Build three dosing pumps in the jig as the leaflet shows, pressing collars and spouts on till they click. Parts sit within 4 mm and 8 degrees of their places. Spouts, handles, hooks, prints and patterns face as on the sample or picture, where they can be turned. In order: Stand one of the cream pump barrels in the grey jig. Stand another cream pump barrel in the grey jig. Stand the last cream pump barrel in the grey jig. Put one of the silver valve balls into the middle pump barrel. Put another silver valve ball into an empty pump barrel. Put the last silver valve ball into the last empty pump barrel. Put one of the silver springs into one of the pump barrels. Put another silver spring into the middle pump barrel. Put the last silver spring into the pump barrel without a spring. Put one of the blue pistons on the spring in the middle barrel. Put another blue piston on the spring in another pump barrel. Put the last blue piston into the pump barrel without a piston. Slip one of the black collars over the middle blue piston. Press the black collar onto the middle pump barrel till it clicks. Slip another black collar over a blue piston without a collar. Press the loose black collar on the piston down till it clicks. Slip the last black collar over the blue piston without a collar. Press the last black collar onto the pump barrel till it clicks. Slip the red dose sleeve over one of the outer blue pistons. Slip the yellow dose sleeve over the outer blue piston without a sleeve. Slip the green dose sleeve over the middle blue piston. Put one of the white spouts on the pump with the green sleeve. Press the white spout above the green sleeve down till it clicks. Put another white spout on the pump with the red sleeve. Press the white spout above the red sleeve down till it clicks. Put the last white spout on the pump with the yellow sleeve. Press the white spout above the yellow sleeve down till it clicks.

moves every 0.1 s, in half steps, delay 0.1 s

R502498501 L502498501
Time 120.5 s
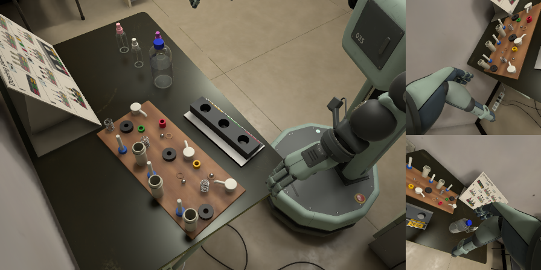C556 R508622436501600500405501470081t513490603i518589604m503590605r489590602e567572501 L548651329499600500595501530081t513510603i518411604m503411605r489410602e634590313

B501499504
B505496516
B511493532
R499502502 B516490547
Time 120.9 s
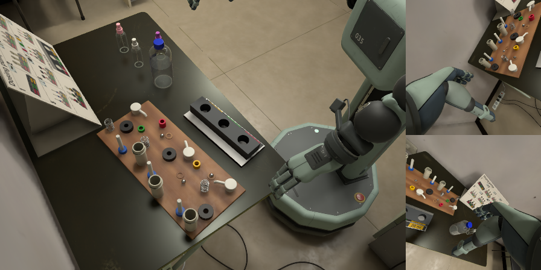C556 R507622433501600501406501467081t513490603i518589604m503590605r489590602e565572500 L550651327499600500594501533081t513510603i518411604m503411605r489410602e635590314

B520488558
B523486566
L503498502 B524485571
B524485572
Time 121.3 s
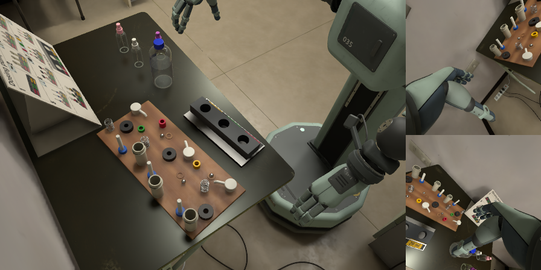C556 R497623407501600501414501448081t513490603i518589604m503590605r489590602e540572484 L561651312499600500586501551081t513510603i518411604m503411605r489410602e648590317

B523486568
B521487560
B517489550
B512492537
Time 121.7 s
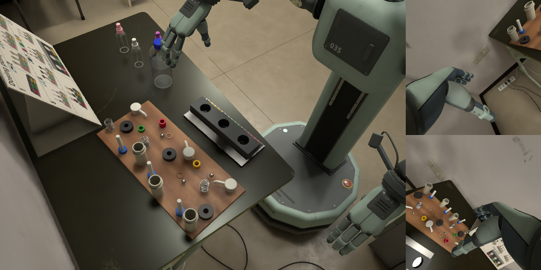C556 R494623384501600501425501434081t513490603i518589604m503590605r489590602e523572467 L574651302499600500575501566081t513510603i518411604m503411605r489410602e659590322

B507496520
hold
hold
hold
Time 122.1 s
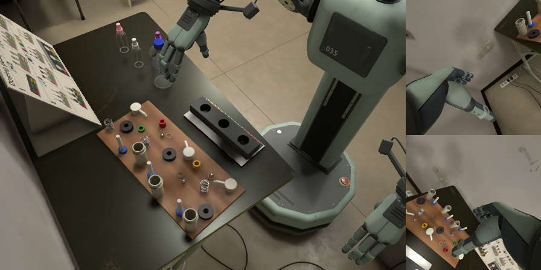C556 R494622379501600501428501431081t513490603i518589604m503590605r489590602e520572463 L577651300499600500573501568081t513510603i518411604m503411605r489410602e661590323

hold
hold
hold
hold
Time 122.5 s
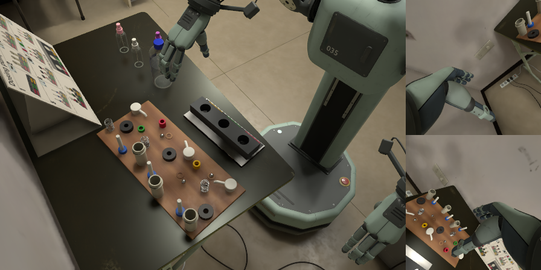C556 R494622379501600501427501431081t513490603i518589604m503590605r489590602e520572463 L577651300499600500573501568081t513510603i518411604m503411605r489410602e661590323

hold
hold
Rr500495501
Ri501500500m501500500r500472498
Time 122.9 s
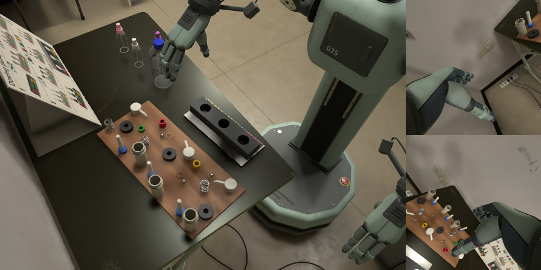C556 R494622379501600501428501431081t513490603i518589604m503590605r489589602e520572463 L577651300499600500573501568081t513510603i518411604m503411605r489410602e661590323

Ri502500500m502500500r501448478
Rr502453460
Rr501474458
Rr500493477
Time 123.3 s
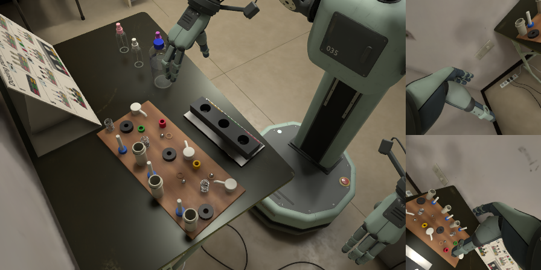C556 R494622379501600501428501431081t513490603i520589604m505590605r491536573e520572463 L577651300499600500573501568081t513510603i518411604m503411605r489410602e661590323

Rr501499492
Rr500500496
R497498500t500503501i500494501m500497500
R491496498t500506501i500491501m500493500
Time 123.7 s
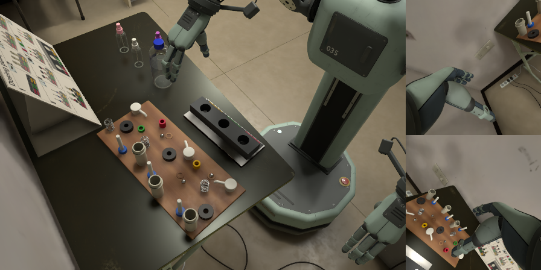C556 R494622379501600501428501431081t513490603i520587605m505589605r491533557e519572463 L577651300499600500573501568081t513510603i518411604m503411605r489410602e661590323

R478506496500498500500t500509501i500489501m500490500
R459532488t500511500i500490500m500489500
R442554483500498500500t500510500i500496500m500490500
R433566478500498500500t500504500i500496500m500495500
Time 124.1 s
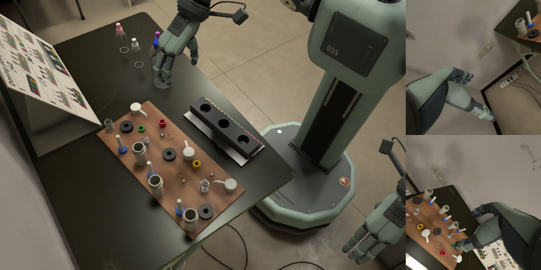C556 R486628376501600501428501430061t513502604i520575605m505576605r491533556e516575460 L577651300499600500573501568081t513510603i518411604m503411605r489410602e661590323

R430568479499496502500t500502500i501500500m500499500
R432568477t500507500i500496500m500498500r500500499
R435570479497496500500t500501500i500500499m500499500
R439576480t500505500i500498500m500497500
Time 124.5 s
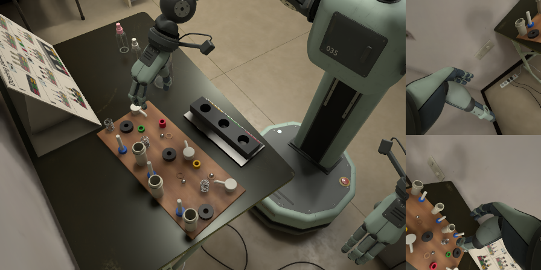C556 R471643371500600501430501428053t513507605i520572605m505574605r491533555e509583454 L577651300499600500573501568081t513510603i518411604m503411605r489410602e661590323

R447582484499496502500t500499500i500501500m500499500
R456588485
R467588490500498500500
R478586493498498499500e475556483
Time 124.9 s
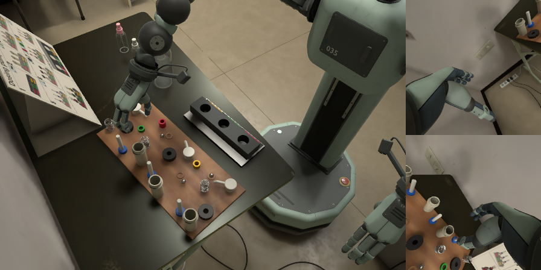C556 R461662368500600501432501427054t513507605i520573605m505573605r491533555e504593448 L577651300499600500573501568081t513510603i518411604m503411605r489410602e661590323

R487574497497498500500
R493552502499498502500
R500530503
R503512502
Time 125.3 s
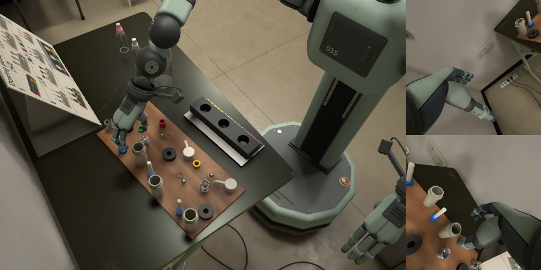C556 R459674368500600500433500426054t513506605i520573605m505573605r491533555e501600447 L577651300499600500573501568081t513510603i518411604m503411605r489410602e661590323

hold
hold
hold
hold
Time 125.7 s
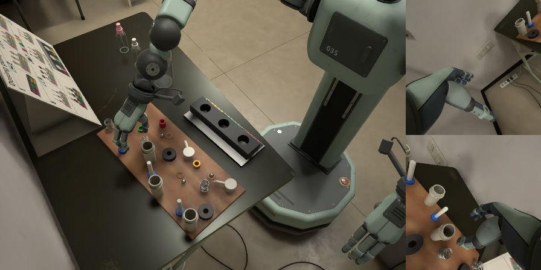C556 R459675368500600500433500426054t513506605i520573605m505573605r491533555e501601447 L577651300499600500573501568081t513510603i518411604m503411605r489410602e661590323

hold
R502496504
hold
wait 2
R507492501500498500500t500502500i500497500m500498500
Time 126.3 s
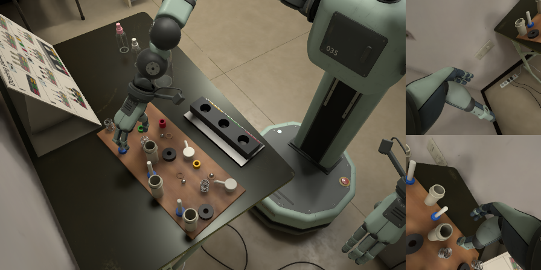C556 R459675368500600500433500426054t513506605i520573605m505573605r491533555e501600447 L577651300499600500573501568081t513510603i518411604m503411605r489410602e661590323

R516488502500494500500t500507500m500497500
R533500503500490500500t500501500i500499500m500499500
R543516503501488498500t500504500i500498500m500498500
R534526502501490498500t500498500i500499500m501500500
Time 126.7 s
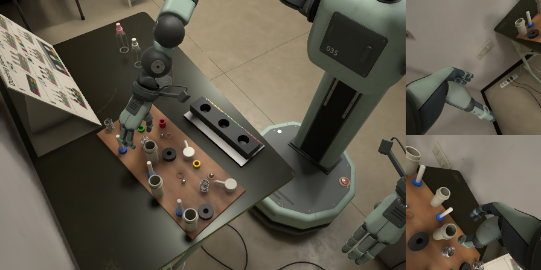C556 R465675368500600501438501422048t513510605i520571605m505570605r491533555e501599449 L577651300499600500573501568081t513510603i518411604m503411605r489410602e661590323

R517524501500494500500m501500500
R506516502500496500500m500501500
hold
Rm499500500
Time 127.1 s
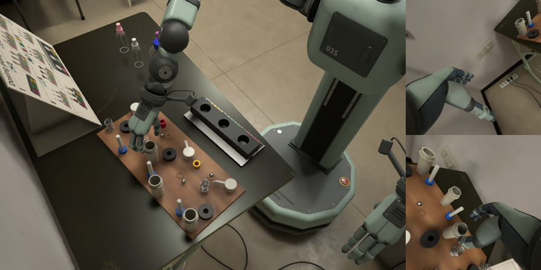C556 R467679368500600501440501420049t513509605i520570605m505571605r491533555e500601449 L577651300499600500573501568081t513510603i518411604m503411605r489410602e661590323

hold
R502500501
R502512501
R502526501502500501500
R502538501
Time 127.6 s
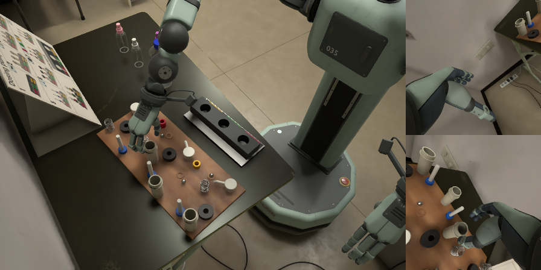C556 R467681368500600501440501420049t513508605i520570605m505571605r491533555e500602449 L577651300499600500573501568081t513510603i518411604m503411605r489410602e661590323

R502542501500500500500
R500536503
R500526503
R503514502
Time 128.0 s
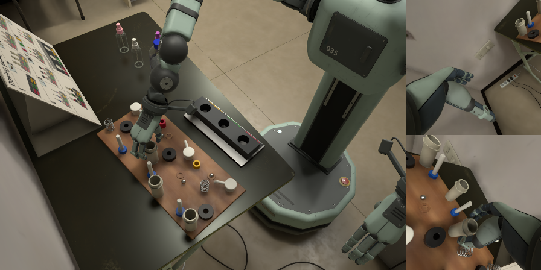C556 R467689368500600502440502420049t513508605i520570605m505571605r491533555e499606447 L577651300499600500573501568081t513510603i518411604m503411605r489410602e661590323

hold
R502498501
hold
Rt500502500i500498500m500498500
Rt500505500i500495500m500495500
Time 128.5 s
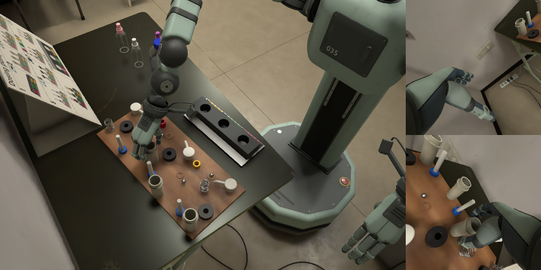C556 R467690368500600502440502420049t513508605i520570605m505570605r491533555e499606447 L577651300499600500573501568081t513510603i518411604m503411605r489410602e661590323

Rt500508500i500492500m500492500
Rt500510500i500490500m500490500
Rt500511500i500490500m500489500
Rt500504499i500498499m500498499
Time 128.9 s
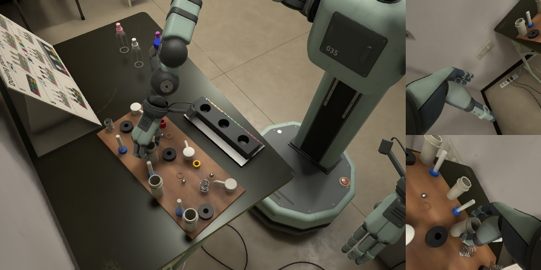C556 R467690368500600502440502420031t513517605i520560605m505561605r491533555e499606447 L577651300499600500573501568081t513510603i518411604m503411605r489410602e661590323

Rt500499500i500499500m500499500
Rt500503499i500498500m500498499
Rt500508499i500495500m500495499r500501498
Rt501512497i499494498m500494498r500500497
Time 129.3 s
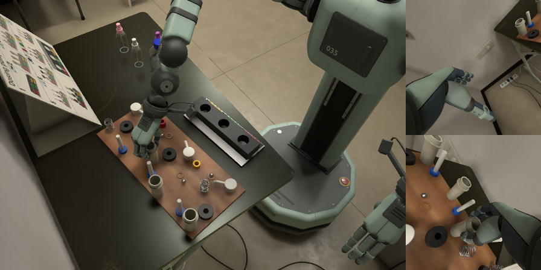C556 R467690368500600502440502420027t513519604i520558606m505559605r491534555e499606447 L577651300499600500573501568081t513510603i518411604m503411605r489410602e661590323

R502496501
R502480501500496500500i499494498m500493498r500500498
R503462502500492500500r500500498
R510454513500488500500r500500498
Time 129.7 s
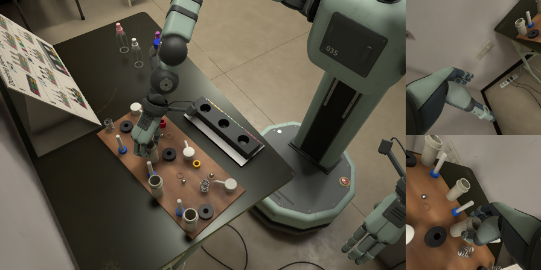C556 R467686368500600502443502418025t513520604i520557605m505558605r491534552e499604448 L577651300499600500573501568081t513510603i518411604m503411605r489410602e661590323

R521456524500484500500t500511498r500500498
R537468544500480500500e497486559
R552482561500476500500i499495499m500494498r500501498
R564488573500474500500
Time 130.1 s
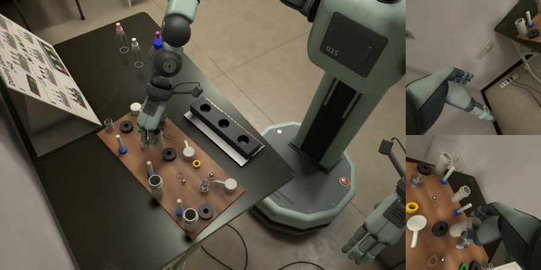C556 R475679376500600502455502411025t513520604i520557605m505558605r491534549e499600460 L577651300499600500573501568081t513510603i518411604m503411605r489410602e661590323

R572486580498472499500
R575486582500470497500r500501498
R574488584501470498500
R574488581501472498500e516526594
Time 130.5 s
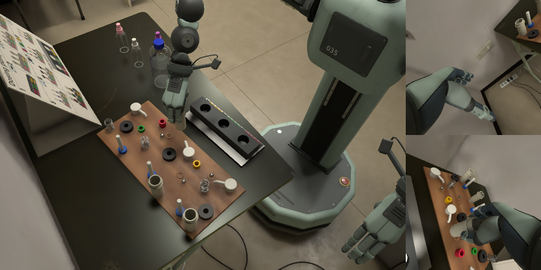C556 R490677393500600501475501403025t513520604i520557605m505558605r491535547e502601481 L577651300499600500573501568081t513510603i518411604m503411605r489410602e661590323

R569490577500472500500
R556492562500476500500
R543498546501480498500
R528510529503484500500
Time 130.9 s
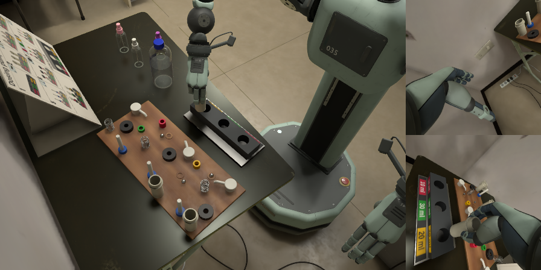C556 R503675406500600501492501400025t513520604i520557605m505558605r491535547e506608497 L577651300499600500573501568081t513510603i518411604m503411605r489410602e661590323

R515520517503490500500
R508516509501494498500
hold
hold
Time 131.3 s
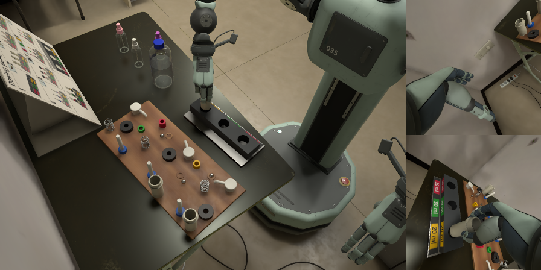C556 R505678408501600502498502400025t513520604i520557605m505558605r491535547e506611498 L577651300499600500573501568081t513510603i518411604m503411605r489410602e661590323

hold
R500506503495500503500
R499512504492502507500
R501514506493502505500
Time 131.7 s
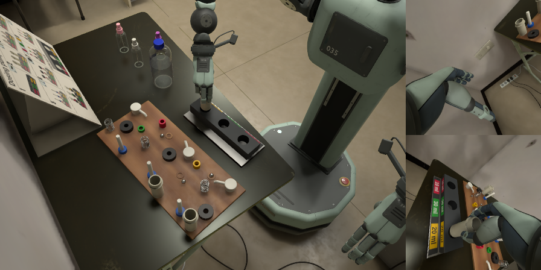C556 R505680408498600499497499400025t513520604i520557605m505558605r491535547e507613500 L577651300499600500573501568081t513510603i518411604m503411605r489410602e661590323

R502512504
R502508501
hold
hold
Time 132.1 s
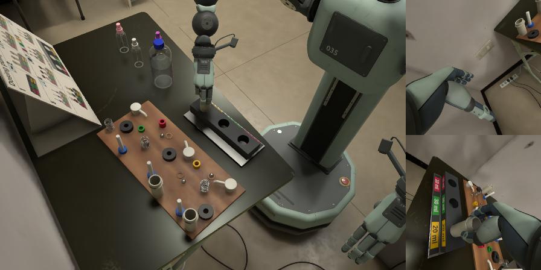C556 R505682409498600498497498400025t513520604i520557605m505558605r491535547e507615501 L577651300499600500573501568081t513510603i518411604m503411605r489410602e661590323

hold
R502514501
R502528501
R502532501
R502526501
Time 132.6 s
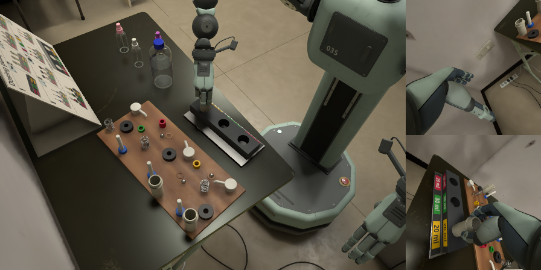C556 R505686409498600498497498400025t513520604i520557605m505558605r491535547e506615500 L577651300499600500573501568081t513510603i518411604m503411605r489410602e661590323

R502514501
hold
hold
hold
hold
